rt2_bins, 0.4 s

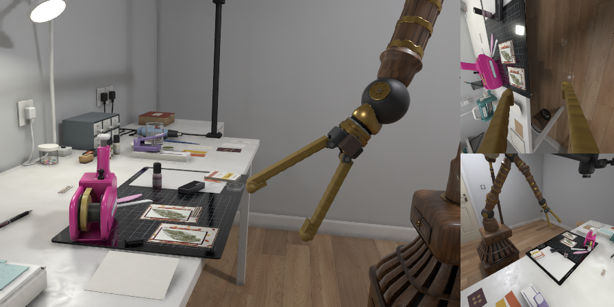R 647 590 829, 63 14 -77, -76 -12 -64, 140. Camera 626 1503 1160, 14 -96 -22, -99 -15 5

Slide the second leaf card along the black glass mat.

1 128 128 128 128 128 128 1
